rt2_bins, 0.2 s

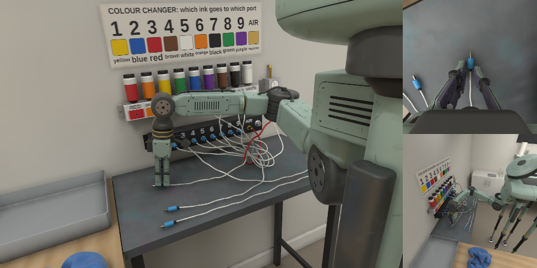R 678 234 32, 5 12 -99, 94 -35 0, 18. Base. Camera -10 360 416, 88 -35 -33, -40 -91 -8

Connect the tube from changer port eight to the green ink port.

0 128 128 122 128 128 128 217 128 128 128
